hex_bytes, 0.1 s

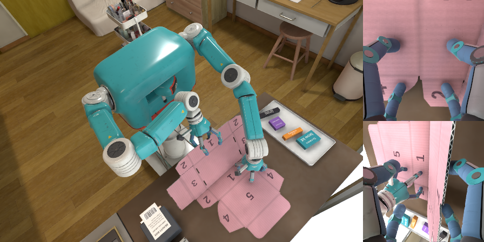R -5 786 404, 29 88 -38, 17 34 92, 80, tips 0 -47 123, 44 0 124, 0 46 123, -47 0 123. L 172 964 358, 1 100 0, -99 1 11, 80, tips 0 47 123, 47 0 123, 0 -47 123, -47 0 123. Base. Camera 1739, -12 82 55, 99 14 0

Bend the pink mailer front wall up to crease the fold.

86A8BB82B7DE81D8055E38008008008008008008008008008008008008017FD7F38008008005CE800800800811800804800800800800800800800800800
